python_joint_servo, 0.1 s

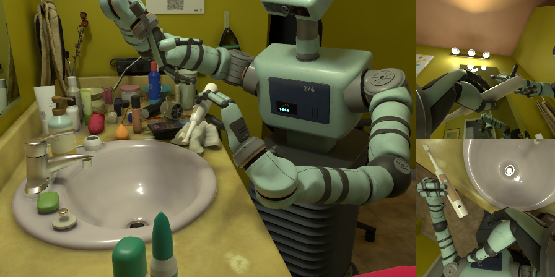R joints 115 57 -62 65 -88 135 -118, 526 -95 279, -53 83 -17, 6 -17 -98, 74, tips 13 -4 105, 18 82 105, 3 82 105. L joints 75 32 -35 66 -15 64 77, 617 -1 212, -17 -98 5, -23 -1 -97, 21, tips 13 -24 105, 19 -58 104, 2 -57 104. Torso joints 131. Camera 1210 428 428, -76 -54 -36, -58 81 0
right.servo_j([2.010, 0.996, -1.082, 1.133, -1.534, 2.360, -2.059])
right.gripper.move(0.074)
right.move_thumb(0.013, -0.004, 0.105)
right.move_index(0.018, 0.082, 0.105)
right.move_middle(0.003, 0.082, 0.105)
left.servo_j([1.304, 0.557, -0.605, 1.149, -0.254, 1.123, 1.343])
left.gripper.move(0.021)
left.move_thumb(0.013, -0.024, 0.105)
left.move_index(0.019, -0.058, 0.104)
left.move_middle(0.002, -0.057, 0.104)
torso.move(0.131)

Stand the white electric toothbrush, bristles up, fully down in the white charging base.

right.servo_j([2.009, 0.997, -1.081, 1.134, -1.534, 2.359, -2.058])
right.move_thumb(0.013, -0.004, 0.104)
left.servo_j([1.381, 0.504, -0.617, 1.050, -0.317, 1.327, 1.251])
left.gripper.move(0.006)
left.move_thumb(0.014, -0.042, 0.100)
left.move_index(0.018, -0.049, 0.102)
left.move_middle(0.003, -0.049, 0.100)
